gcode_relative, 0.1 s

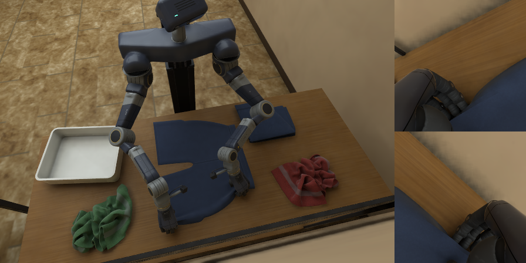R 701 -178 16, 0 0 -100, 100 9 0, 22, tips 14 24 124, 21 61 126, 4 61 126, -12 63 122, -28 67 109. L 618 151 15, 0 0 -100, -91 -42 0, 30, tips 15 -19 124, 21 -63 125, 4 -64 125, -12 -63 122, -28 -67 109. Base. Camera 856 -79 1079, -50 9 -86, 20 98 -1

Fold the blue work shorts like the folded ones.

T1 G91 G1 X-1.3 Y-0.7 Z0.0 A0.0 B0.0 C0.0 S11.6
T1 M100 (thumb) 0.7 1.2 0.0
T1 M100 (index) 0.0 -1.9 0.1
T1 M100 (middle) 0.0 -1.8 0.0
T1 M100 (ring) 0.0 -1.6 0.0
T1 M100 (little) 0.0 -1.5 0.0
T2 G91 G1 X-1.2 Y-0.5 Z-0.2 A0.0 B0.0 C0.0 S30.1
T2 M100 (ring) 0.0 1.5 0.0
T2 M100 (little) 0.0 2.6 0.0
